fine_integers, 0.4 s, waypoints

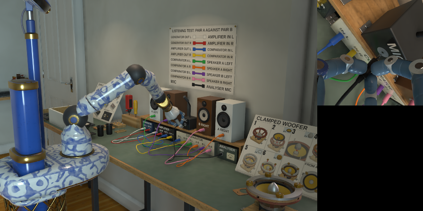R 725 -7 139, 66 -3 -75, 34 -88 33, 9, tips 0 -13 133, 9 5 132, -11 8 133. Base. Camera -591 -1372 642, 63 75 -20, 77 -64 0
72548,-686,13914,26900,6577,9984,869,0,-1328,13290,861,512,13228,-1139,770,13293,0,0,0

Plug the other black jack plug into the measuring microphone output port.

72999,-686,13942,26973,6604,9818,0,0,-841,13003,780,494,13195,-833,273,12985,-2,1,0
